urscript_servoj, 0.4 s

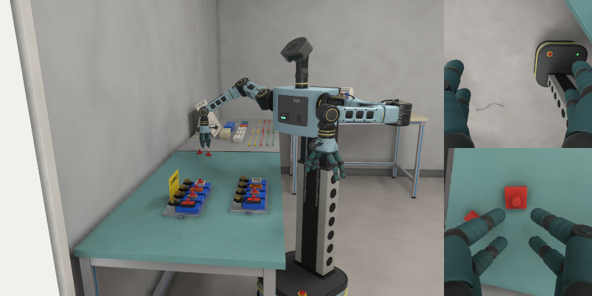R joints 54 115 -92 83 111 -58 -106, 194 -677 75, 0 1 -100, 37 93 1, 26, tips 19 -21 131, 19 21 131, -19 21 131, -19 -21 131. L joints 88 92 -83 119 -88 94 -63, 373 398 199, 0 0 -100, 0 -100 0, 112, tips 19 66 131, 19 -66 131, -19 -66 131, -19 66 131. Torso joints 768. Base. Camera 1412 1162 621, -57 -78 -25, -80 60 -3
servoj([0.9509, 1.9986, -1.6027, 1.4551, 1.9452, -1.0206, -1.8464]) # right
rq_move(196) # right
set_thumb([0.019, -0.021, 0.131]) # right
set_index([0.019, 0.021, 0.131]) # right
set_middle([-0.019, 0.021, 0.131]) # right
set_ring([-0.019, -0.021, 0.131]) # right
servoj([1.5339, 1.6064, -1.4565, 2.0740, -1.5316, 1.6387, -1.1002]) # left
rq_move(0) # left
set_thumb([0.019, 0.066, 0.131]) # left
set_index([0.019, -0.066, 0.131]) # left
set_middle([-0.019, -0.066, 0.131]) # left
set_ring([-0.019, 0.066, 0.131]) # left
set_torso([0.768])
set_base([0.000, 0.000, 0.0000])

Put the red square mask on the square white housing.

servoj([0.9504, 1.9808, -1.6293, 1.4374, 1.9490, -0.9938, -1.8546]) # right
rq_move(195) # right
set_index([0.019, 0.021, 0.132]) # right
set_base([0.000, 0.000, -0.0002])
